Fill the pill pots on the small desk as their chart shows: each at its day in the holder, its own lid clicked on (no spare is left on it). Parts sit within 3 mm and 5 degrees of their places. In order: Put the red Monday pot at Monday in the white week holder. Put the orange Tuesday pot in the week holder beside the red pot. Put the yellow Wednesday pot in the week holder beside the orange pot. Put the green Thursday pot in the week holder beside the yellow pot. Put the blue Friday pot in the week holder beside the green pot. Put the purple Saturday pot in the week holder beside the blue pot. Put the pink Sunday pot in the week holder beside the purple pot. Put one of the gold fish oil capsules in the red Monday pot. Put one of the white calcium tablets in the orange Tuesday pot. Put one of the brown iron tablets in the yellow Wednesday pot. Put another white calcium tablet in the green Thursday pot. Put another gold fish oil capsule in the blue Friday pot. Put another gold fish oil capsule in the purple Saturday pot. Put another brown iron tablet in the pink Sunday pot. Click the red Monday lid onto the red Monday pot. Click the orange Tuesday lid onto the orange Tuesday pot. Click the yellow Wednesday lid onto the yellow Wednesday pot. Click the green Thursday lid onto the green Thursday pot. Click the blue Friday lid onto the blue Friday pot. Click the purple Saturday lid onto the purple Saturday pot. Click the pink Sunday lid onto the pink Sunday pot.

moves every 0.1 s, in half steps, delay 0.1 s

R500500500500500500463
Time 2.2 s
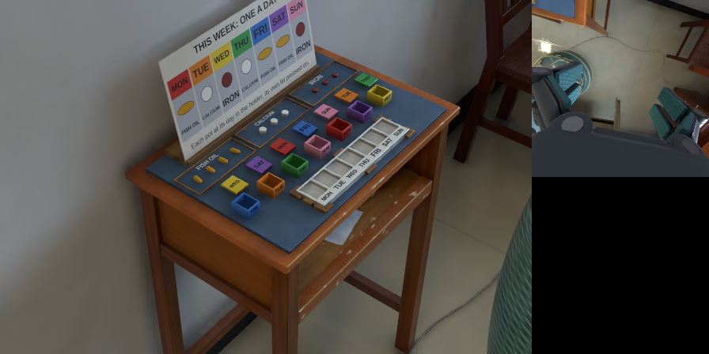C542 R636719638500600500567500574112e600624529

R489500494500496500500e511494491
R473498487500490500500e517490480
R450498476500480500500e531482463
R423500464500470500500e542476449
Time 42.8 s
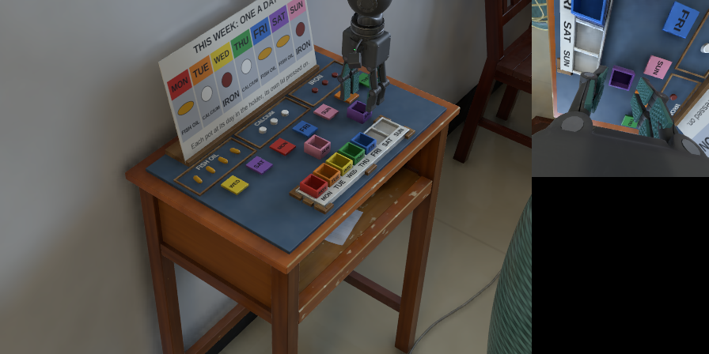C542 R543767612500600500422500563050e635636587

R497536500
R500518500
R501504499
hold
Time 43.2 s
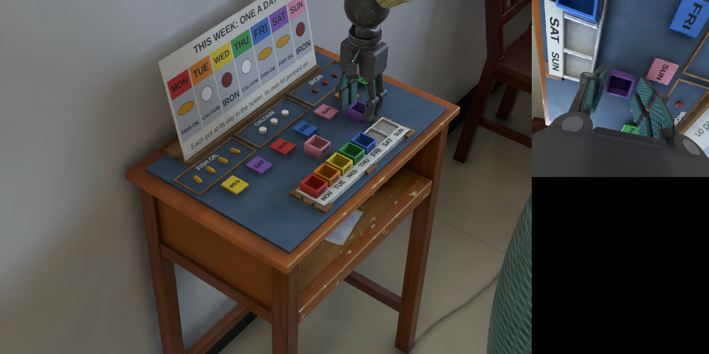C542 R543773612500600500422500563050e632637588

hold
R500500500500500500484
hold
hold
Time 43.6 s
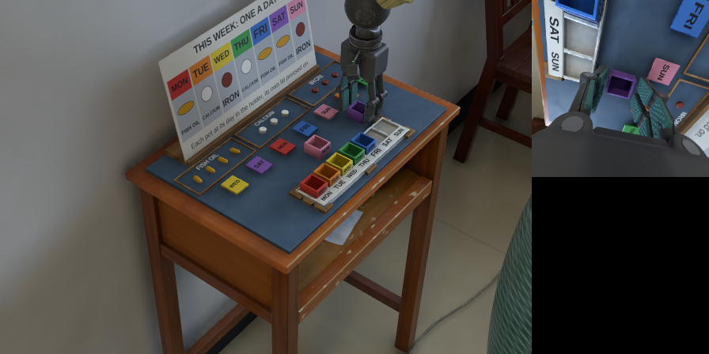C542 R543773612500600500422500563047e632638588

hold
R500500500500500500492
hold
hold
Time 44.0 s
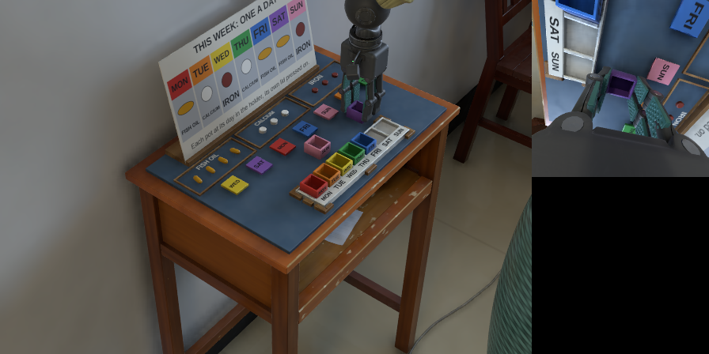C542 R543773612500600500422500563039e632638588

hold
R501480499e516498501
R501462496
R504456482
R508462463
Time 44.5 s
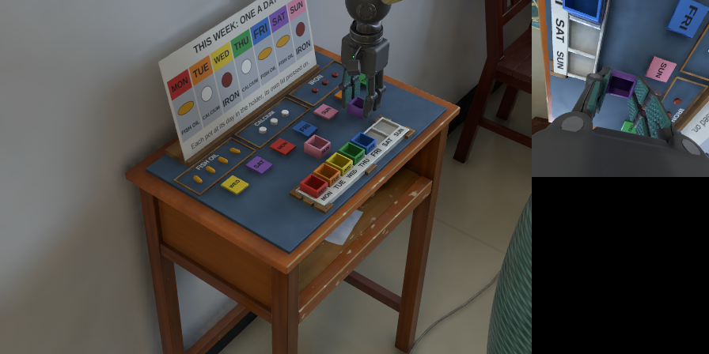C542 R543768612500600500422499563039e636636587

R517474441
R522484426
R521498431
R515508448
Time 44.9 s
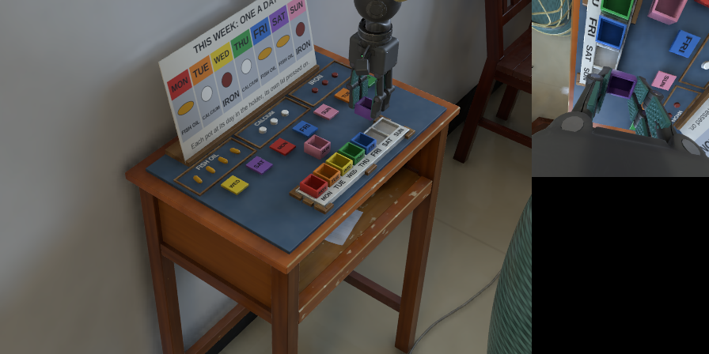C542 R547763599500600501422499563039e639630578

R508510469
R504506484
R501502493
hold
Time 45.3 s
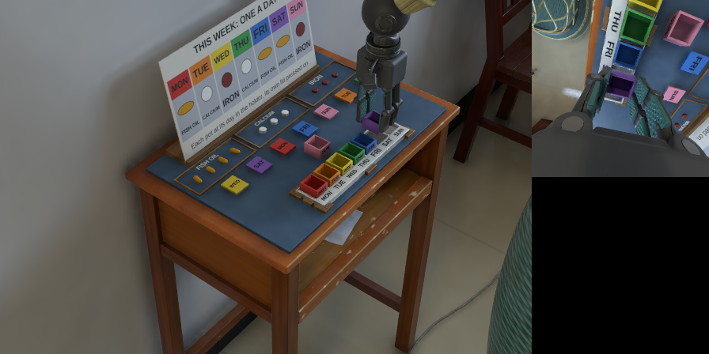C542 R549765593500600500422500563039e639629577

hold
R500500500
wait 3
R500516500
R500530500
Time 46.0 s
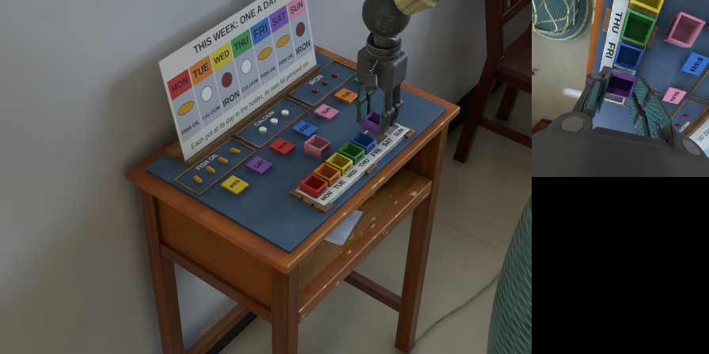C542 R549766592500600500422500563039e638629577

R500532500
R500522500
R501514499
R500514500
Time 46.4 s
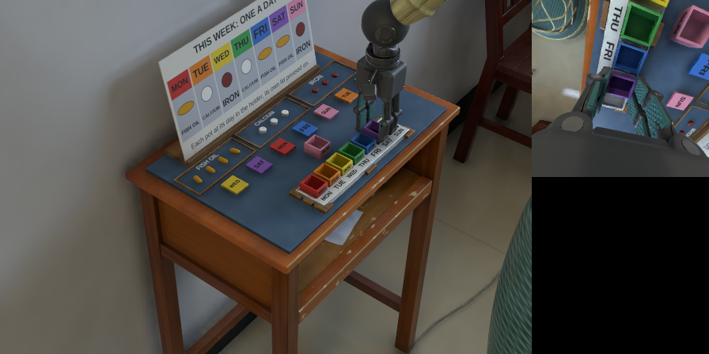C542 R549771592500600500422499563039e635630578

hold
hold
hold
R501502499500500500511
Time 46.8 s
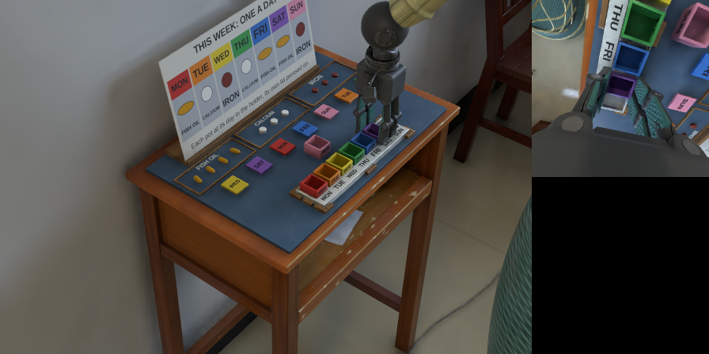C542 R549772593500600500422500563039e634631579

hold
hold
hold
R499490499
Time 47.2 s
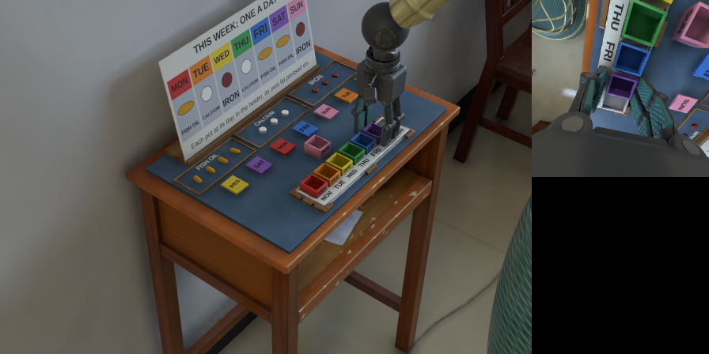C542 R549772593500600500422500563050e634631579

R499472499
R493466499
R483472494
R462482490
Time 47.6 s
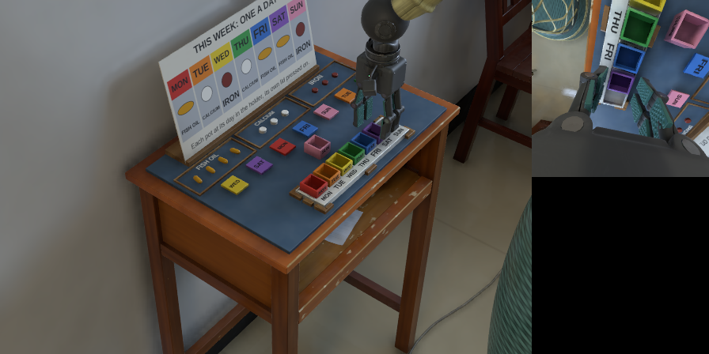C542 R548767592500600500422500563050e637629577

R436486482
R422490476
R418496475
R422502476
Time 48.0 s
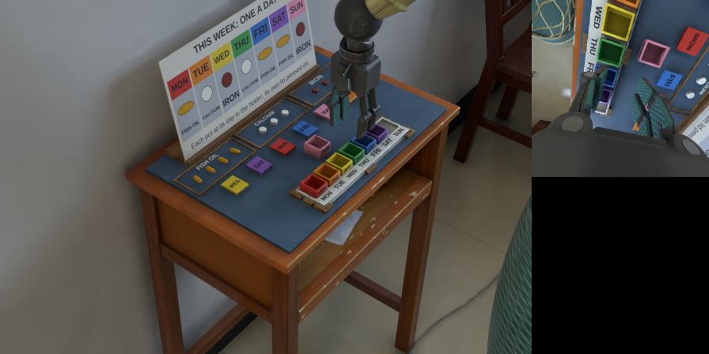C542 R532765587500600500422500563050e625631575

R431508479
R448508485
R472508492
R487506496
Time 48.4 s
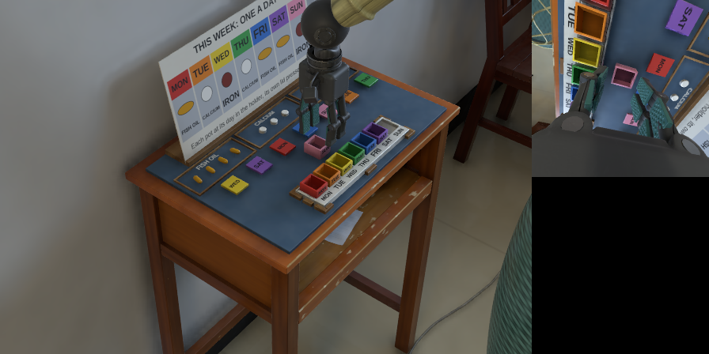C542 R521766584500600500422500563050e614633574

hold
hold
hold
hold
hold
